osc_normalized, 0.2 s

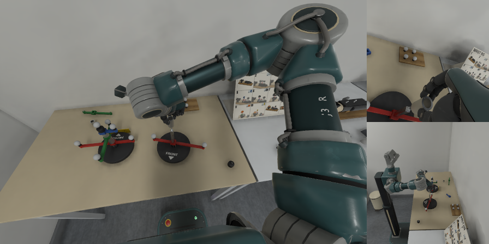R 444 -5 252, 1 0 -100, 85 -52 1, 17, tips 16 29 124, 25 61 126, 6 62 125, -11 43 56, -22 42 51. Base. Head -8 52. Camera 128 -13 631, 61 -8 -79, -14 -99 0

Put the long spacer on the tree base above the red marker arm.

[0.002, 0.005, -0.040, -0.007, -0.006, 0.000, 0.95, 0.000, 0.000, 0.000, 0.000, 0.000, 0.000, 0.000, 0.000, 0.000, 0.000, 0.000, 0.000, 0.000, 0.000, 0.000, 0.000, 0.000, 0.000, 0.000, 0.000]
